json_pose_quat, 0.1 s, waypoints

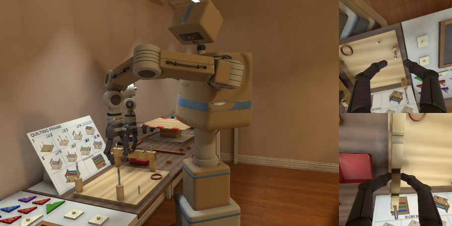R 331 -181 112, 3 10 -99, 61 79 10, 15, tips 0 -15 145, 0 16 146. L 419 131 181, -1 4 -100, 76 65 1, 37, tips 0 27 146, 0 -27 146. Base. Camera 480 1178 548, -25 -95 -18, -97 26 -3
{"right": {"position": [0.331, -0.181, 0.112], "rotation": [0.000, -0.321, -0.946, -0.051], "gripper": 0.015, "thumb": [0.000, -0.015, 0.145], "index": [0.000, 0.016, 0.146]}, "left": {"position": [0.419, 0.131, 0.181], "rotation": [0.013, -0.416, -0.909, -0.014], "gripper": 0.037, "thumb": [0.000, 0.027, 0.146], "index": [0.000, -0.027, 0.146]}, "base": [0.000, 0.000, 0.000]}

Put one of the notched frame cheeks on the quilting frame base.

{"right": {"position": [0.331, -0.180, 0.112], "gripper": 0.021, "thumb": [0.000, -0.019, 0.145], "index": [0.000, 0.020, 0.146]}}
